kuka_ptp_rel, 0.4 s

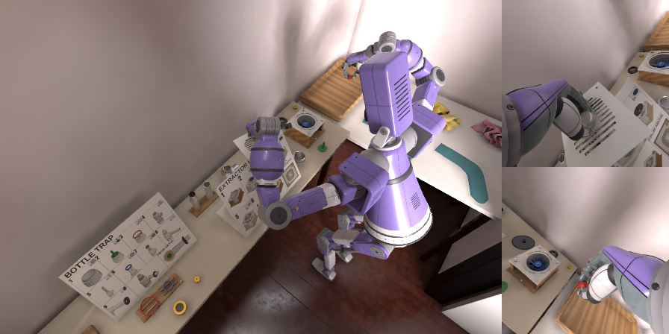R joints 118 77 -57 116 92 -87 22, 445 -301 1184, 0 0 -100, 96 29 0, 13, tips 15 32 124, 23 59 125, 6 61 125, -10 43 56. L joints 109 75 -46 115 91 -90 22, 445 300 1184, 0 0 -100, -96 30 0, 25, tips 14 -25 124, 24 -63 125, 7 -66 125, -10 -43 56. Torso joints 437. Base. Camera -111 815 2097, 43 -37 -82, -67 -74 -2

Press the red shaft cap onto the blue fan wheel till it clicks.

R: PTP_REL {A1 -0.84, A2 -0.44, A3 -0.45, A4 0.85, A5 -0.97, A6 1.00, A7 1.09}
R: GRIP(0.2)
L: GRIP(9.5)
SET_base({forward -0.2, left 0.3, turn_left 0.00})
